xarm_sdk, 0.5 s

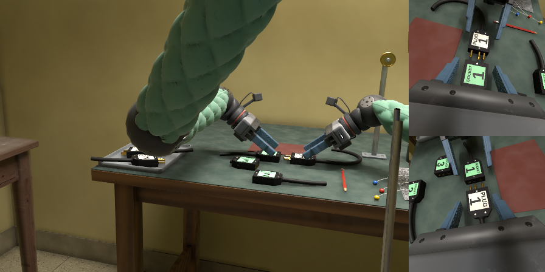R 844 209 837, 6 78 -63, 100 -9 0, 65. L 855 311 837, -6 -79 -61, -100 8 0, 74. Camera -366 298 1174, 95 17 -25, 18 -98 2
right.set_servo_cartesian([843.6, 208.7, 836.7, -179.7, -51.2, 84.8])
right.set_gripper_position(503)
left.set_servo_cartesian([854.7, 310.9, 836.5, -179.7, -52.1, -94.9])
left.set_gripper_position(569)

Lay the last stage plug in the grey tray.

right.set_servo_cartesian([758.7, 189.3, 883.2, -180.1, -50.8, 70.6])
right.set_gripper_position(557)
left.set_servo_cartesian([847.2, 233.8, 856.5, -179.8, -46.9, -94.9])
